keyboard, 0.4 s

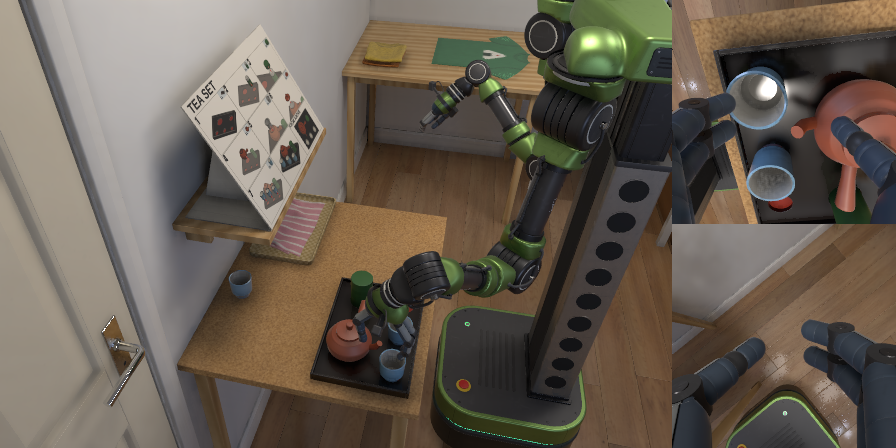R 297 919 1621, -33 87 37, 74 0 67, 28, tips 0 -23 146, 12 22 146, -12 22 147. L 97 968 768, -2 100 -5, -91 0 42, 73, tips 0 46 145, 12 -44 146, -12 -45 146. Base. Camera 1070, 0 64 77, 100 0 0

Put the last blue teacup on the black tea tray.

R> x1 L> a67 r34 w53 k8 e6 j4 z3
